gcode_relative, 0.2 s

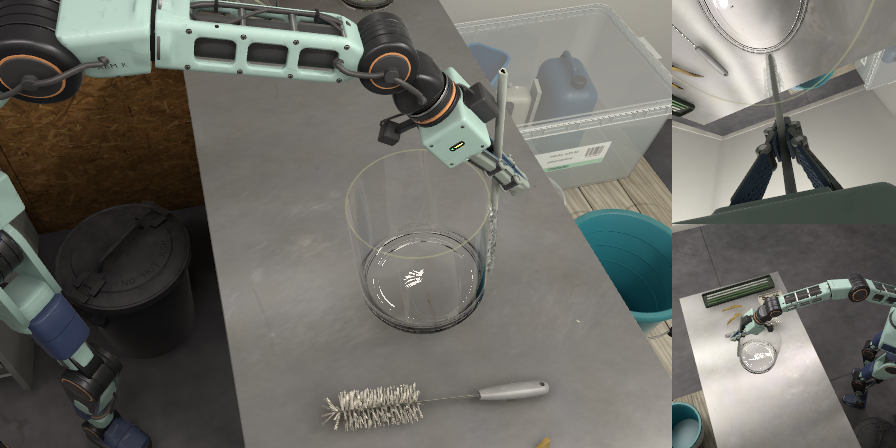R 747 478 284, 55 37 -75, -56 83 0, 5. Camera 847 -155 926, -32 54 -78, 86 51 1

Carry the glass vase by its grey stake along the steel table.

G91 G1 X-8.8 Y-1.3 Z11.4 A-0.4 B0.5 C0.1 S0.4
